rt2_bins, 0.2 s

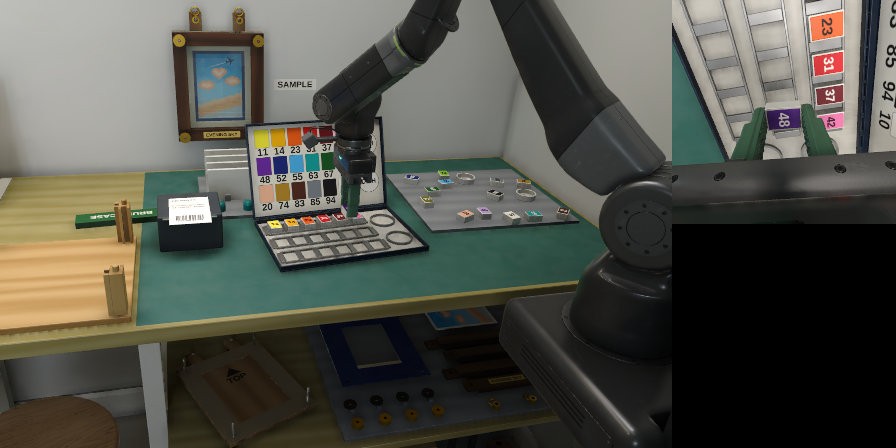R 550 269 869, 0 0 -100, 100 3 0, 33. Base. Camera -512 598 1382, 86 -25 -45, -25 -97 5

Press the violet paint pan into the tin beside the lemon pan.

0 122 170 124 127 128 134 255 128 128 128
